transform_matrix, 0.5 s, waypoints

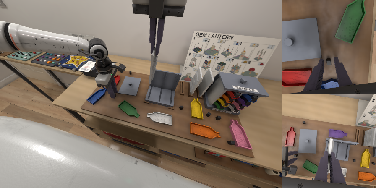R 498 81 1090, 21 0 -98, 3 -100 0, 7. L 424 278 837, 0 0 -100, -99 -15 0, 30. Base. Camera 142 23 1262, 60 19 -78, 31 -95 0
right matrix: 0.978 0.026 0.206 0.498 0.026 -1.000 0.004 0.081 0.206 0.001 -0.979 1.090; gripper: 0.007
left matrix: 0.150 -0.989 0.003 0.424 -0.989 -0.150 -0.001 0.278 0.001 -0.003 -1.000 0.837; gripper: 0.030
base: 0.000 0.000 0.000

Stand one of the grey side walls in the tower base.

right matrix: 0.978 0.027 0.207 0.499 0.026 -1.000 0.006 0.081 0.207 0.000 -0.978 1.028; gripper: 0.000
left matrix: 0.152 -0.988 0.002 0.424 -0.988 -0.152 0.000 0.278 0.000 -0.002 -1.000 0.837
